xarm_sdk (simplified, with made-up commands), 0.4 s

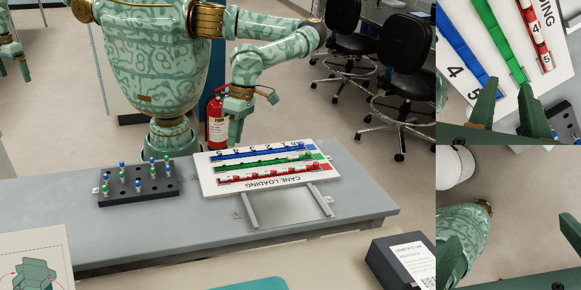R 319 -431 966, 0 0 -100, 0 -100 0, 110. L 362 434 942, 26 -3 -96, 96 -9 27, 24. Base. Camera 1077 692 1457, -75 -32 -57, -39 92 0
right.set_servo_cartesian([319.4, -430.6, 966.1, 179.7, -0.1, -0.2])
right.set_gripper_position(850)
left.set_servo_cartesian([362.4, 433.8, 941.9, 164.6, 0.2, 84.8])
left.set_gripper_position(185)
base.move(0.0, 0.0, 0.0)

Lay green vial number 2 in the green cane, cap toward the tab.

right.set_servo_cartesian([319.3, -430.6, 965.8, 179.8, -0.1, -0.2])
left.set_servo_cartesian([395.2, 367.6, 941.9, 165.9, -14.2, 73.9])
